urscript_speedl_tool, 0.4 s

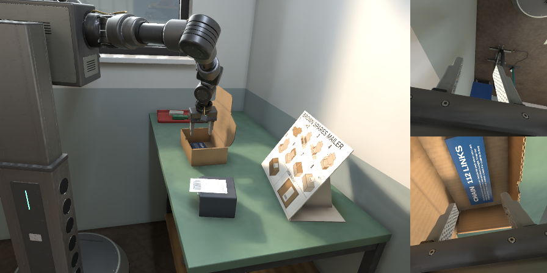R 11 457 1141, -3 96 28, -96 5 -26, 69. L -638 283 1392, -42 91 3, 10 8 -99, 50. Base. Camera 1407, 2 38 92, 100 -6 0

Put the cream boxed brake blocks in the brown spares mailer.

speedl(in_tool([-0.206, 0.021, 0.000, 0.00, 0.01, 0.09]), a=5) # right
rq_move(94) # right
speedl(in_tool([0.000, 0.000, 0.000, 0.00, 0.00, 0.00]), a=5) # left
rq_move(139) # left
set_base([0.000, 0.000, 0.000])
